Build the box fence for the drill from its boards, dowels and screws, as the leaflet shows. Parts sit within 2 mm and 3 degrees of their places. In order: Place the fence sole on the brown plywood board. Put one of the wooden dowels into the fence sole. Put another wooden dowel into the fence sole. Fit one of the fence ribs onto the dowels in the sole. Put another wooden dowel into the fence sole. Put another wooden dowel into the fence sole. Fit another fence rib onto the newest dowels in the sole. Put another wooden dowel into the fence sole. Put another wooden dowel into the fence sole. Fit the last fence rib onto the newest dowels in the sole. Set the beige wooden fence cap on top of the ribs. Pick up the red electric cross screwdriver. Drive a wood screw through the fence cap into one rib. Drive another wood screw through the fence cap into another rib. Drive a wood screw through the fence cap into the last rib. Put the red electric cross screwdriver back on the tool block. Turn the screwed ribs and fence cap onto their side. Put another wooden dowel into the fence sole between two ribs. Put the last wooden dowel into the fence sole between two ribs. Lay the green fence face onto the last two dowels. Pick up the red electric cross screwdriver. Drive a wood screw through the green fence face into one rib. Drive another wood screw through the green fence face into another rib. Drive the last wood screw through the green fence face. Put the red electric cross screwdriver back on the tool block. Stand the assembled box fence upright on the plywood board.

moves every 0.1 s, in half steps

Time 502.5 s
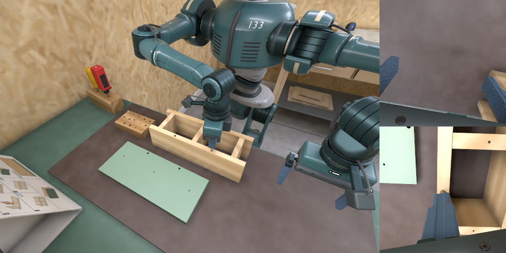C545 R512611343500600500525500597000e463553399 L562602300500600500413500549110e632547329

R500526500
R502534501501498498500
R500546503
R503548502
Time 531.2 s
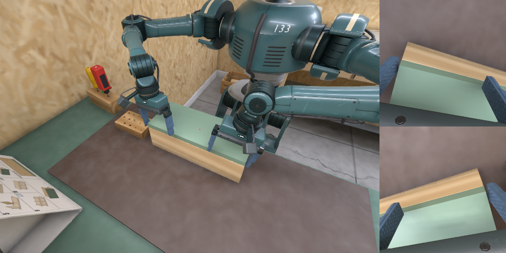C545 R468612364510598484422517560110e443556445 L524614335481598501409482536110e605546309

R497490508 L504488501
R491478508 L510480497502498507500
R490464507 L511472496
R493438502 L495466504501500498500e495476504
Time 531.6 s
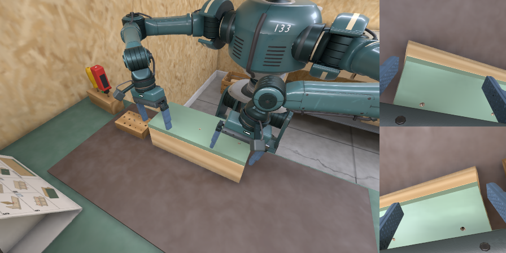C545 R466606366513597482422521559110e443555448 L526609334477597502409478535110e609545309

R496418502500500500460 L477468518499504494500
R490408507 L449482535498508489500
R482410517e503458510 L430498547498510483500
R467426530504500501500 L421508553496512482500
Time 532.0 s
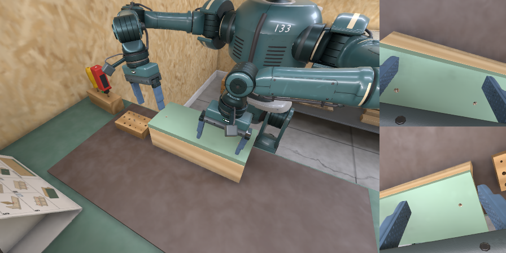C545 R464587368513598482422521559084e443547450 L514606342487599502410487541110e594541311

R453448547 L422510554496512482500
R436470562505498504500 L430508550498510483500
R425486574506498505500 L442506541497508488500
R417496581506500505500 L460504527499506492500
